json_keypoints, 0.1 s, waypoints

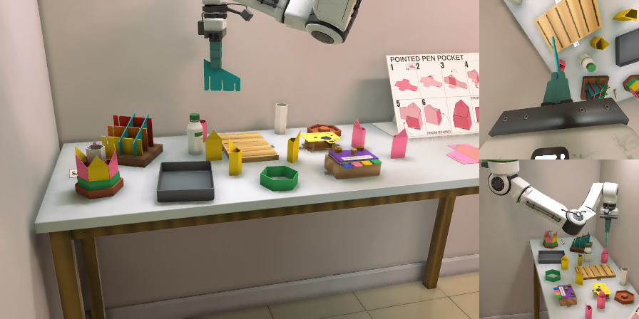R 827 -266 229, 0 0 -100, -57 82 0, 1. Base. Camera -3 646 443, 58 -72 -38, -77 -63 1
{"arm": {"points": [827.3, -265.9, 349.5, 832.8, -274.6, 229.5, 820.7, -257.1, 229.5]}, "base": [0.0, 0.0, 0.000]}

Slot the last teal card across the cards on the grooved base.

{"arm": {"points": [853.1, -220.9, 352.9, 855.8, -230.6, 232.9, 850.0, -211.2, 232.9]}, "base": [0.2, -0.1, 0.000]}
